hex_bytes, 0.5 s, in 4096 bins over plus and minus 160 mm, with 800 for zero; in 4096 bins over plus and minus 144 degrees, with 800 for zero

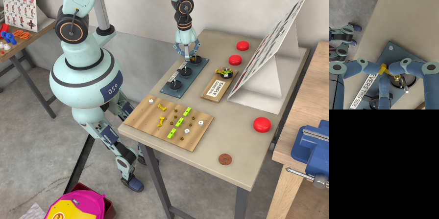R -7 722 998, -1 100 1, 84 1 -54, 18, tips 0 -17 133, 15 8 132, -15 9 132. Base. Camera 744, -11 72 68, 99 16 0

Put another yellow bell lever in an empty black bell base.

64884E5B17FF8007C2DFB800800800800800800800800800800800800
